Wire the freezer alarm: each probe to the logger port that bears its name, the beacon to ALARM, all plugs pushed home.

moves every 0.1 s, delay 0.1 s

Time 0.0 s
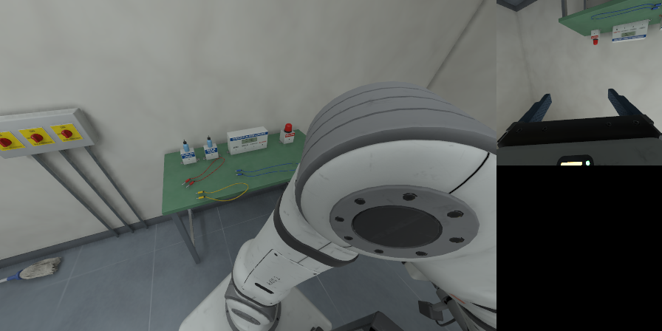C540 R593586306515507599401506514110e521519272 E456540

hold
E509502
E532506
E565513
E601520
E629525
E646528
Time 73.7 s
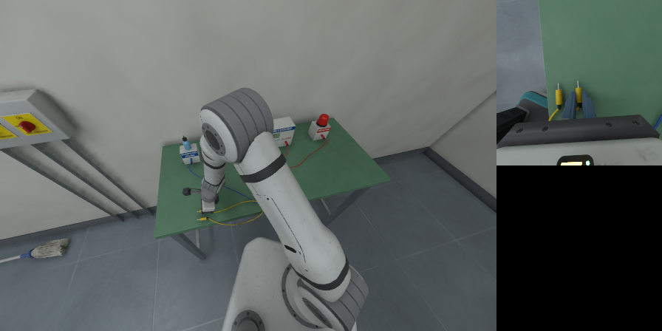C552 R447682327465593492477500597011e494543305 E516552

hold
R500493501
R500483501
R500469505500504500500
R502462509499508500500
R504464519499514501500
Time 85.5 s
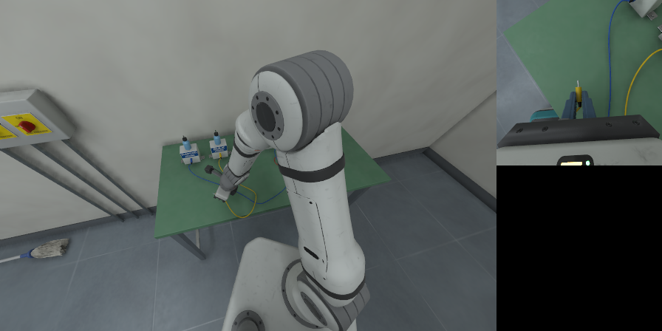C552 R469664340461591513532499595010e515528297 E516552

R539501546501518499500
R540500547500518499500
R540500547500518499500
R540500546501518500500
R540500546501519500500
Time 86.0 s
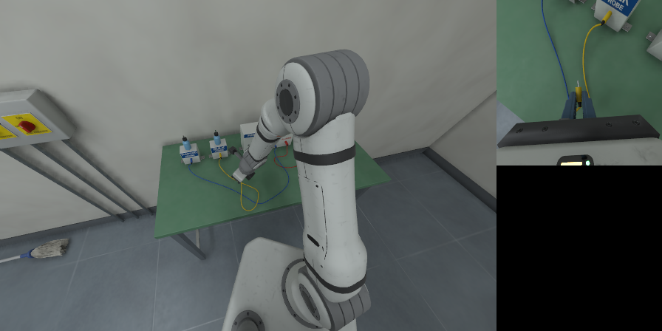C552 R488664363468592525559499580010e524530306 E516552

R540500546501519499500
R540500546501518499500
R539499545501518499500
R539500545501519499500
R537503547501519499500
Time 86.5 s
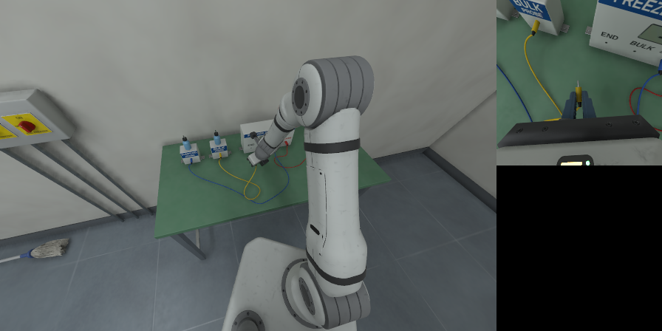C552 R509664386478591534581498558010e532535314 E516552

R533508547500518500500
R525516545500517500500
R516521540501516500500
R507520528501512499500
R501513515501507500500
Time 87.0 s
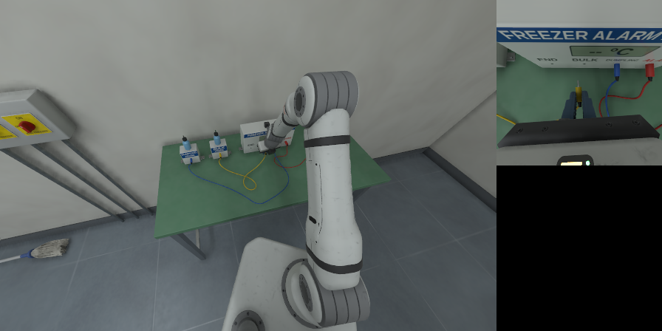C552 R523670408490592539595497531010e536545326 E516552

R499506505
R499502501
hold
hold
hold
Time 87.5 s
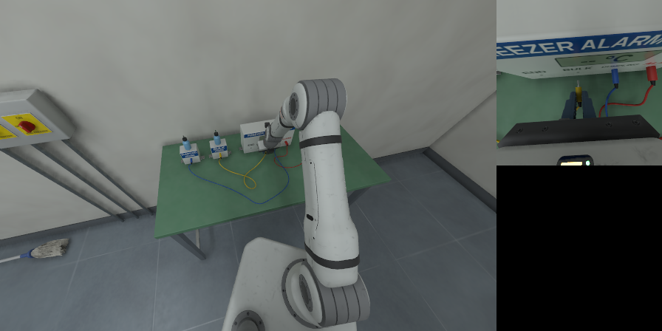C552 R524673412493591540597496525010e535549330 E516552

hold
R500499503
R500499507
R499499509
R498499509
R498500508
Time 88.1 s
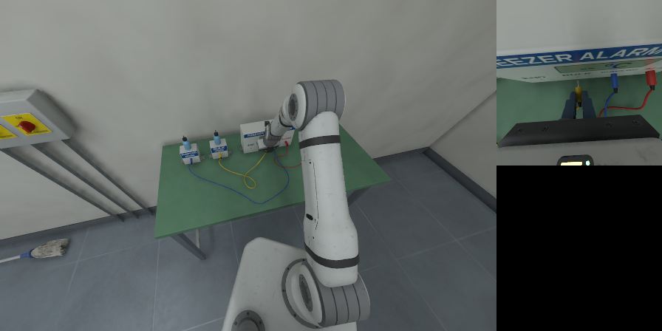C552 R523673415493591540597497525010e535550331 E516552

R498500508
R497500510
R497500512
R496500515
R496500516501500500500
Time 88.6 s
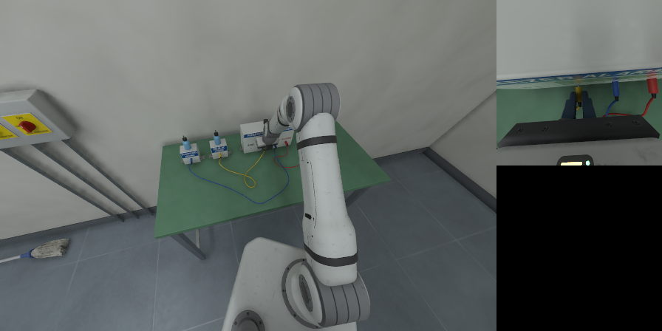C551 R522673419493592539597497525010e534553334 E516552

R496499516
hold
hold
R498499507
R499499503
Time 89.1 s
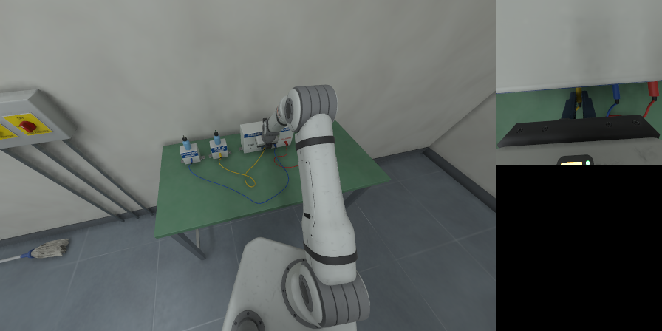C551 R522673421494593537597496525010e534554335 E516552

R500499500
R500499499
hold
hold
R500499499500500500510
hold
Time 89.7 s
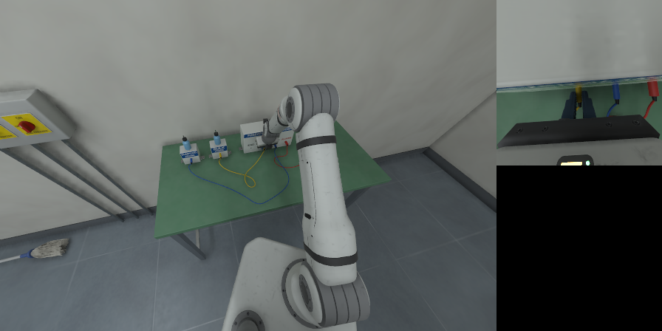C552 R522673420493591540597496525010e534553333 E516552

R500499500
hold
hold
hold
hold
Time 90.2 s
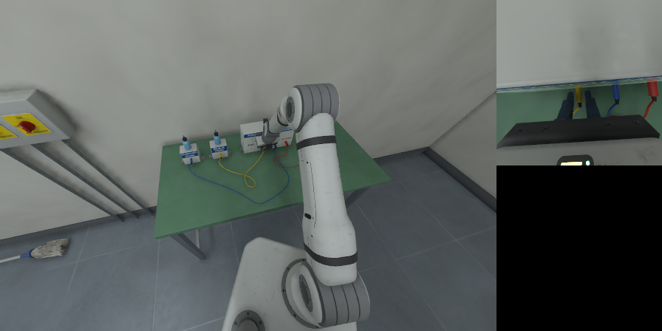C552 R522673420493591540597496525020e534553333 E516552

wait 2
R501494496
R502487491500500500504
R503475484
R504468479500500500508
R505464475
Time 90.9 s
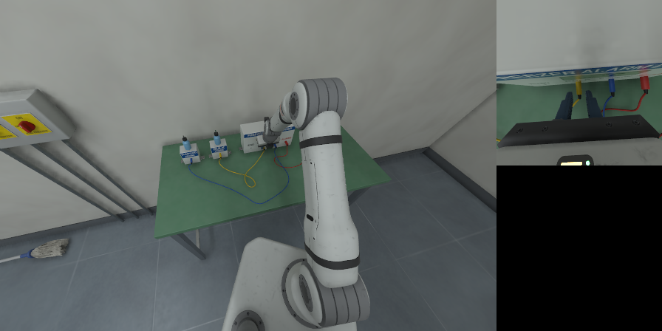C552 R523667415493591540597496525028e535549329 E516552

R506466473500500500504
R506471476
R505477480500500500504
R504485487
R502490492
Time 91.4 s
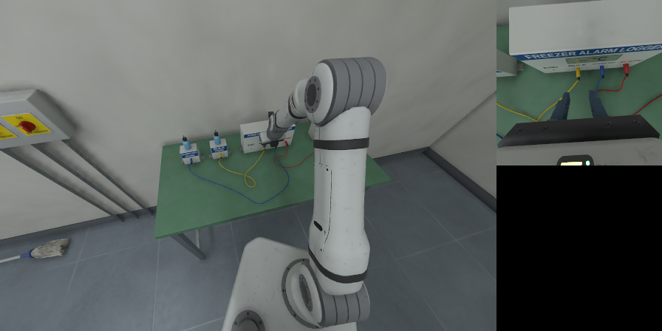C552 R526652404493591541597496525036e537535316 E516552

R501495496
hold
hold
hold
hold
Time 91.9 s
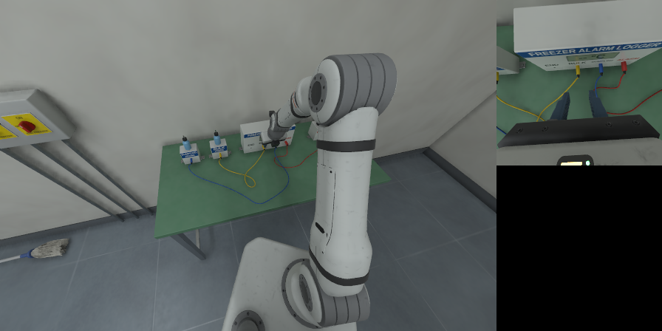C552 R526651402493591540597496525036e538533313 E516552

hold
hold
hold
hold
hold
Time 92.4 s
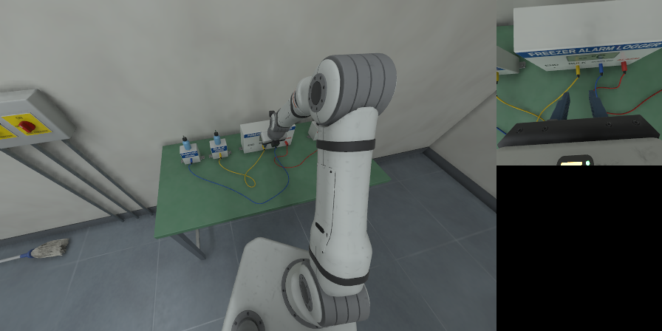C552 R526651402493591540597496525036e538533313 E516552

done
